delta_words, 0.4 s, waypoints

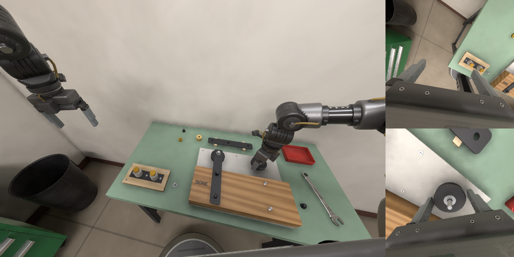R 324 559 332, 0 100 0, 78 0 63, 81. L -416 310 343, 0 100 0, 100 0 7, 110. Base. Camera 1455, 0 70 71, 100 0 0

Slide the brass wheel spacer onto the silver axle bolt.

R up 4 near 1 tipaway 0 open 1 L right 0 B500500500
